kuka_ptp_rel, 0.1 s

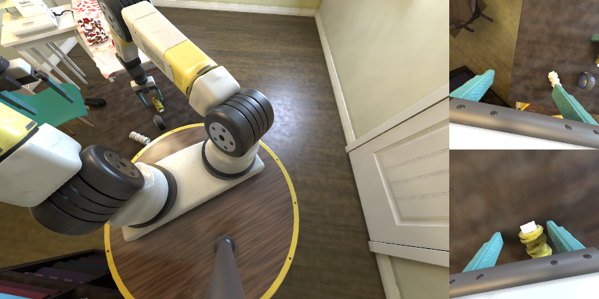R joints -20 73 -9 68 0 41 23, 695 41 21, 0 0 -100, -9 -100 0, 84. L joints 17 24 -3 104 -10 49 -14, 550 344 290, 0 0 -100, 0 -100 0, 110. Camera -80 -28 708, 38 -21 -90, -47 -88 0

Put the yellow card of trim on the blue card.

R: PTP_REL {A1 0.22, A2 -1.04, A3 0.49, A4 2.70, A5 -1.08, A6 -1.51, A7 -2.33}
